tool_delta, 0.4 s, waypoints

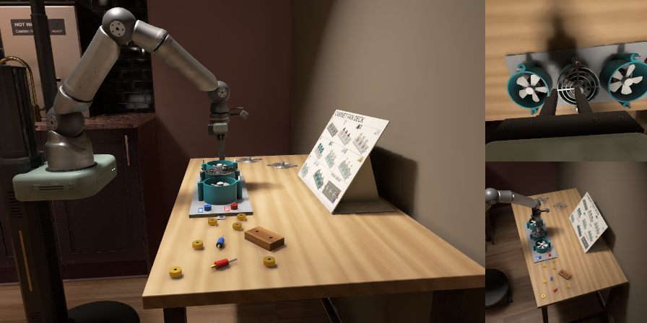R -79 251 1176, 2 100 1, 7 1 -100, 33. Camera 374, 0 23 97, 100 2 0

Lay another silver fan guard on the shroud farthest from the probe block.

R545355509501510492500
